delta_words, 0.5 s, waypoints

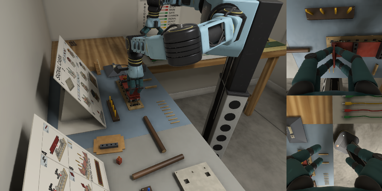R 69 399 1137, 0 100 0, 94 0 34, 57, tips 19 -37 119, 19 36 119, -19 36 119, -19 -36 119. L -18 499 746, 0 100 -2, -30 2 95, 0, tips 19 7 130, 19 -8 131, -19 -7 131, -19 8 131. Base. Camera 588, 3 58 82, 100 -4 0

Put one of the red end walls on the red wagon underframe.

R close 1t500500500i500501500m500500500r500500500 L down 9t500491495i500516492m500515492r500486493 B500500500
